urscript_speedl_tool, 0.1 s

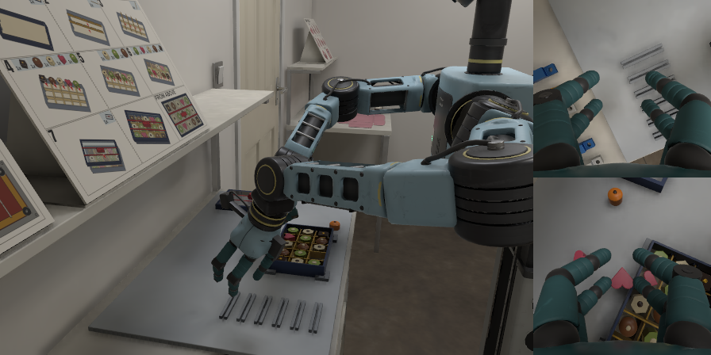R 17 452 1053, -14 76 63, 98 0 21, 22, tips 19 -19 131, 19 19 131, -19 20 131, -19 -20 131. L -45 421 717, -33 91 27, 62 -1 79, 48, tips 19 32 131, 19 -32 131, -19 -32 131, -19 32 131. Base. Camera 1364, 0 32 95, 100 -1 0

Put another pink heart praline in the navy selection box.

speedl(in_tool([-0.021, 0.045, -0.026, -0.45, 0.00, 0.56]), a=5) # right
rq_move(205) # right
set_thumb([0.000, 0.000, 0.000]) # right
set_index([0.000, 0.000, 0.000]) # right
set_middle([0.000, 0.000, 0.000]) # right
set_ring([0.000, 0.000, 0.000]) # right
speedl(in_tool([0.000, 0.000, 0.000, 0.00, 0.00, 0.00]), a=5) # left
rq_move(145) # left
set_thumb([0.000, 0.000, 0.000]) # left
set_index([0.000, 0.000, 0.000]) # left
set_middle([0.000, 0.000, 0.000]) # left
set_ring([0.000, 0.000, 0.000]) # left
set_base([0.000, 0.000, 0.00])
